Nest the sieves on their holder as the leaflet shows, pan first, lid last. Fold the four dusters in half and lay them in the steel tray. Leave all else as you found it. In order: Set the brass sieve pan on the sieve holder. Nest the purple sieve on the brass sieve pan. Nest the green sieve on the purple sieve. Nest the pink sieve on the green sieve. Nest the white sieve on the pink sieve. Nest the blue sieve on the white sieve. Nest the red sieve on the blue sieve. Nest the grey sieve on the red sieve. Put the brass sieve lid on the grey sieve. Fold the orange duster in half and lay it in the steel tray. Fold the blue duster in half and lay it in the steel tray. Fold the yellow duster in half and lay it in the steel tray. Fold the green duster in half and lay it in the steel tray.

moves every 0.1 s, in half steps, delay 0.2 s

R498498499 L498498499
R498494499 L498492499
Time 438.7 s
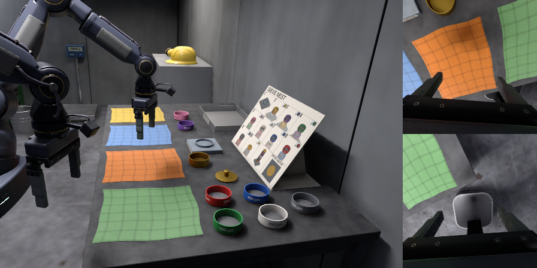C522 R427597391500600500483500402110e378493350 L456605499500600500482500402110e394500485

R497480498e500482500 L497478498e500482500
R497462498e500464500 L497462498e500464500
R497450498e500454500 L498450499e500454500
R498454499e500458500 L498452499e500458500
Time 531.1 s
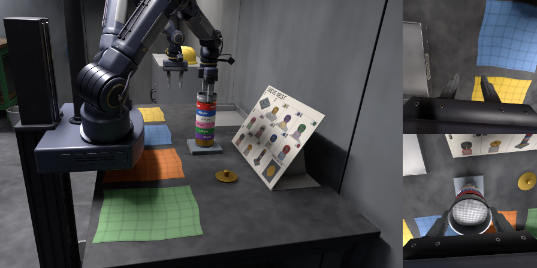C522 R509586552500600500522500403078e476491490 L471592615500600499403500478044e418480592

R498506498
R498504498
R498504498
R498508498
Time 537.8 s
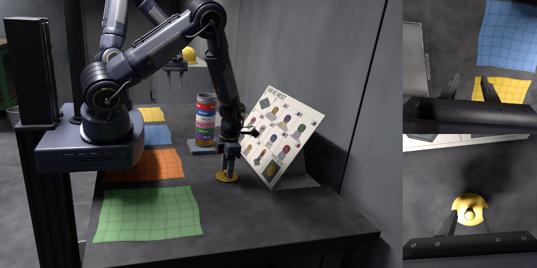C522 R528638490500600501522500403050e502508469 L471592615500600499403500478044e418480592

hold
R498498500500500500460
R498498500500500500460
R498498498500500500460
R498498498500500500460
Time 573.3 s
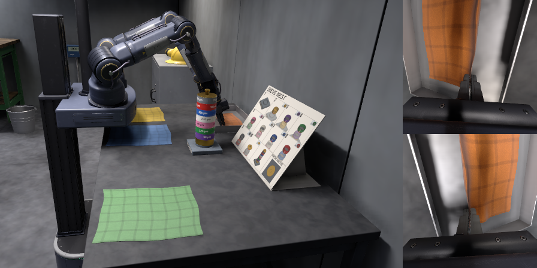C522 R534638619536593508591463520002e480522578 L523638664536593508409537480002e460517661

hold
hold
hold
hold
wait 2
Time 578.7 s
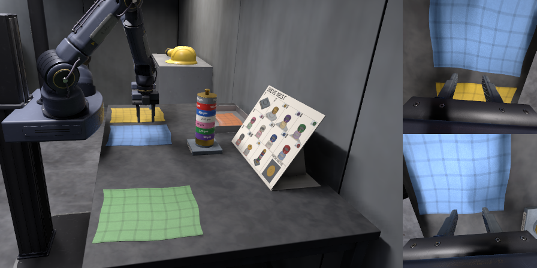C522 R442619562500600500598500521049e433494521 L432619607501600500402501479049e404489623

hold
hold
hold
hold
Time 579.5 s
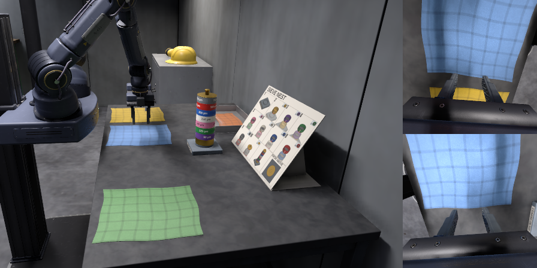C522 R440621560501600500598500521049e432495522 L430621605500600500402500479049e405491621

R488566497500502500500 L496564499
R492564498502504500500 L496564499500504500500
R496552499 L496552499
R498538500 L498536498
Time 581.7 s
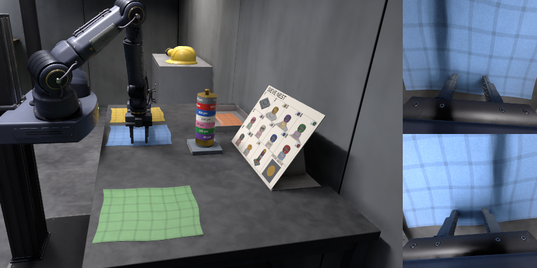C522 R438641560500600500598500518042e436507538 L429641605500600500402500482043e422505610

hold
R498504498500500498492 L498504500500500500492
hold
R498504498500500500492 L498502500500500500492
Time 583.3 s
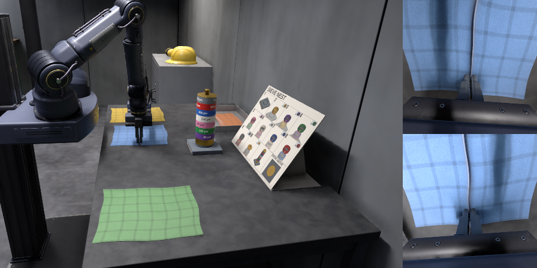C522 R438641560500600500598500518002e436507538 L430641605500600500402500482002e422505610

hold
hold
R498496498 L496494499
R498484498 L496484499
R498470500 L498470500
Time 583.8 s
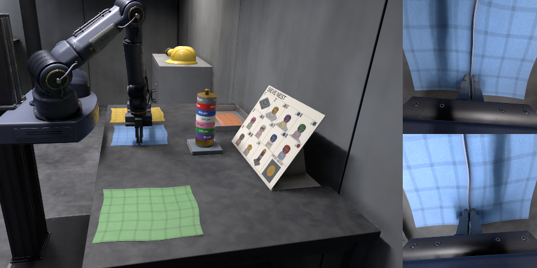C522 R438641560500600500598500518002e436507538 L430641605500600500402500482002e422504610

R498458500 L498458500
R498448498 L496448499
R498438498 L498438500
R498436498 L498434500
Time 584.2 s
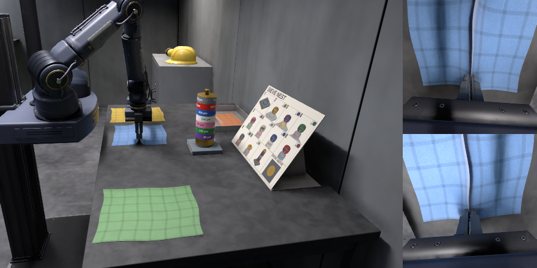C522 R438633560500600500598500518002e434501531 L430633605500600500402500482002e415498615

R498434500500498500500 L496434499
R500434500 L496434499500498502500
R500434498500496500500 L498434500
R500436500 L498436500500496500500
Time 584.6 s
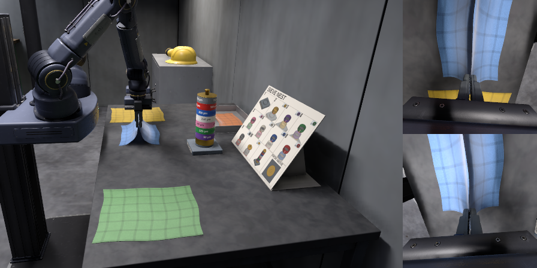C522 R438619560500600500598499518002e431493520 L429619605500600500402500482002e402489622

R500436500 L496436499
R500434498498498502500 L495434497500498500500
R500436498 L497436497
R502444500500496500500 L496444499500498502500
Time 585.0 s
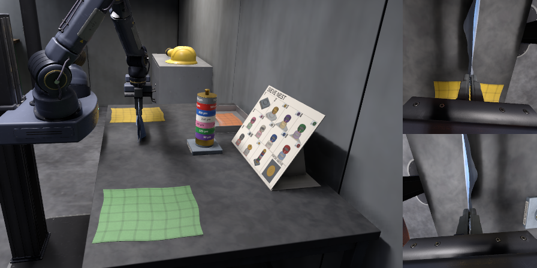C522 R438605560500600500598500520002e425487511 L429605605500600500402500480002e389482625

R502452500 L498452500
R500466500 L496466499500498500500
R500476500 L496474499
R498486498
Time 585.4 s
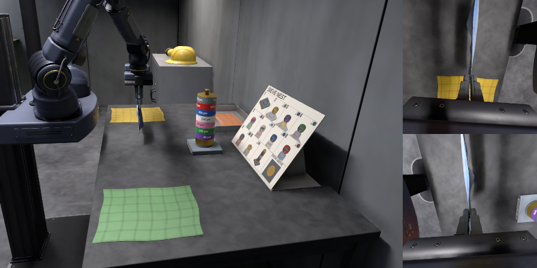C522 R439595560500600500598500522002e421483505 L429595605500600500402500479002e380479627

hold
L500500498
hold
L498498500
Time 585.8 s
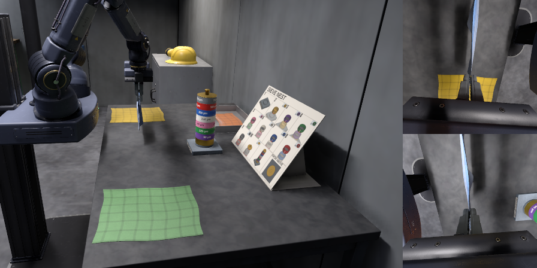C522 R439594560500600500598500522002e420483504 L428594605500600500402500478002e379479627

R498500500
hold
R500500500
hold
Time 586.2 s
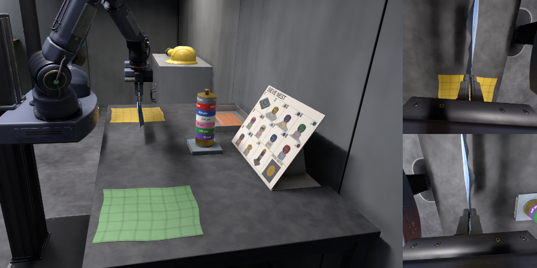C522 R439594560500600500598500522002e421483504 L428594605500600500402500478002e379479627

hold
hold
hold
B504503500
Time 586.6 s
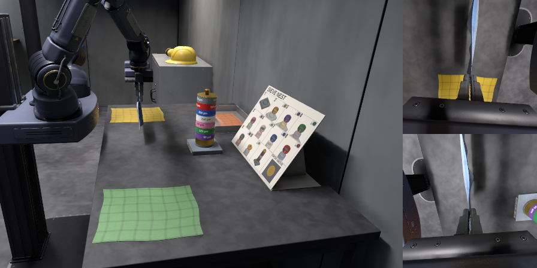C522 R439594560500600500598500522002e421483504 L428594605500600500402500478002e379479627

B512511500
B523520500
R501502504 B533529500
B540535500
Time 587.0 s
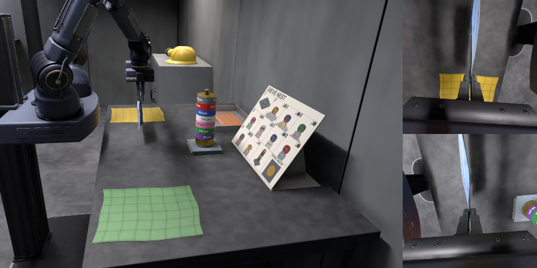C522 R442594564500600501598500522002e424483509 L432593609500600500402500478002e383479632

B545540500
B546541501
B547542501
B543538500
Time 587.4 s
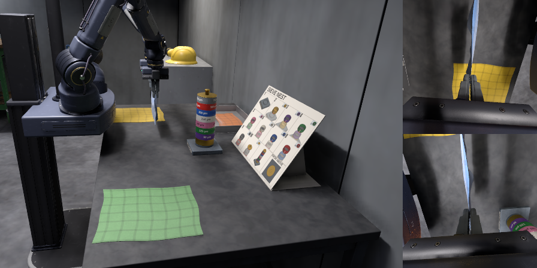C522 R457594584500600500598500522002e439483529 L446594629500600500402500478002e397479651

B537532500
L495498495500500500500 B529525500
B519517500
hold
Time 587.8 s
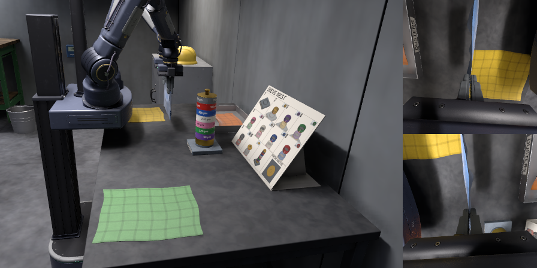C522 R469594602500600500598500522002e451483546 L459594647499600499402499478002e409479668

hold
hold
hold
hold
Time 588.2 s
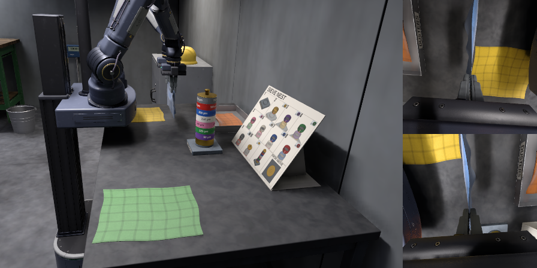C522 R470594603500600500598500522002e452483548 L460594648500600500402500478002e410479671

hold
L498498500
hold
hold
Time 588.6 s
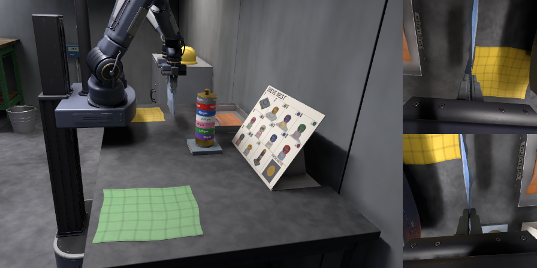C522 R471594604500600500598500522002e453483548 L460594648499600500402499478002e410479671

hold
R506498501 L506498501
R516498503500500498500 L516498503500500498500
R525500506501500496500 L525500506501500496500
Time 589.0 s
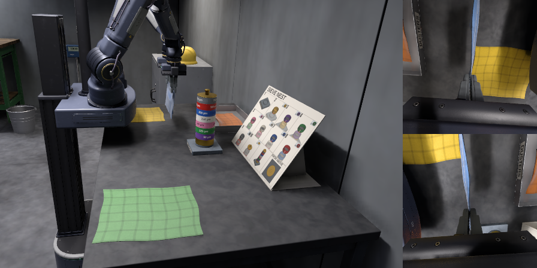C522 R471594604500600500598500522002e453483548 L461594649500600500402499478002e411479671

R535500508501500494500 L533500507501500494500
R543498509502500492500 L543498511502500492500
R553498512502500492500 L554498514502500492500
R563498514502500490500 L564498516502500490500
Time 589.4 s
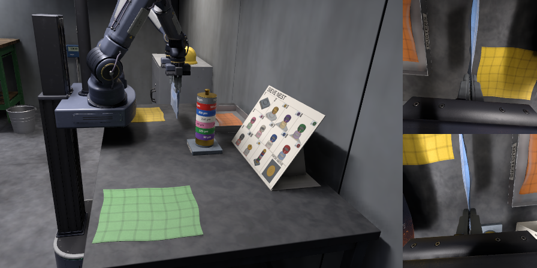C522 R478594606503600501598496522002e455484550 L468594650503600500402503479002e414480671

R572498516502500490500 L572498516502500490500
R574498516503500488500 L574498516503500488500
R576498519503500488500 L576498519505500489500
R574498518503500488500 L576498519505500489500
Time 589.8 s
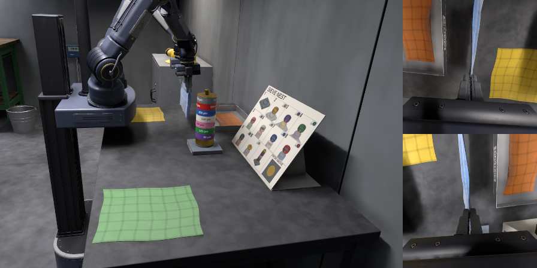C522 R493594609510599502597490522002e459488552 L482594654509600501403510479002e421483671

R576498517502500490500 L576498519503498488500
R576498517503500488500 L574498518503498488500
R574498518503500488500 L574498518503500488500
R574498518503500488500 L574500518503500488500
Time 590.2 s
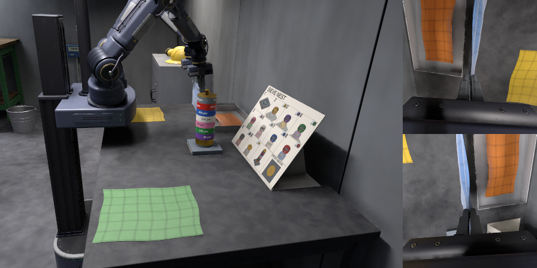C522 R509594613517598504596483522002e464492556 L499594658517598504404517478002e429487670

R574500516503500488500 L574500516503500488500
R574502516503500488500 L576502517503500488500
R574504516503500488500 L576502517503500488500
R576504517502500490500 L574504516503500488500
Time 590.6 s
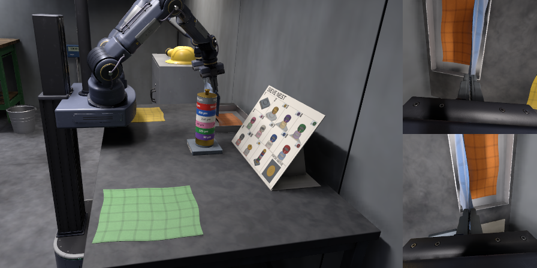C522 R525594617524597506594475521002e469498560 L515594662524597505405525479002e437493670

R575506514502500490500 L574506516503500488500
R572510516503500488500 L572510516503500488500
R572514516503500488500 L572514516503500488500
R571518514503500488500 L570518515503500488500
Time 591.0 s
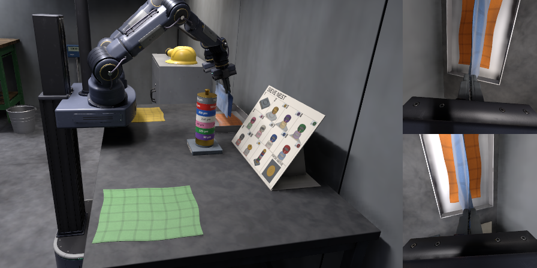C522 R541596621531595507592468521002e475506564 L531596666531595507408532479002e445500670

R569522513503500488500 L568522515502500490500
R561524511503500488500 L561524513502500490500
R551524511502500490500 L551524511504500491500
R541522509502500492500 L541520509504500493500
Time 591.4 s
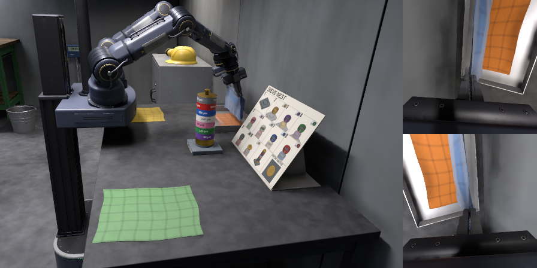C522 R556601624538592508590461520002e480516569 L545601669538592508410538480002e453510670

R532518505501500494500 L533518507501500494500
R524514503 L523514505501500494500
R516510503501500496500 L516510503
hold
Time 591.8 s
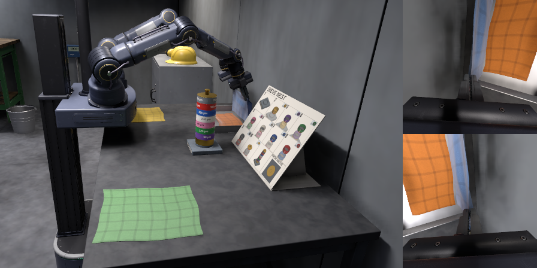C522 R563605626541591509588458520002e483524572 L553605671542590509412543480002e458517669

R500500500 L502500500
hold
hold
R498498498
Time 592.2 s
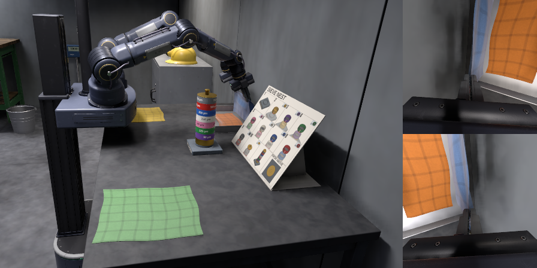C522 R564606626542590509588457520002e483525573 L554606671542590509412543481002e459518669

L497498497
hold
R497496495
hold
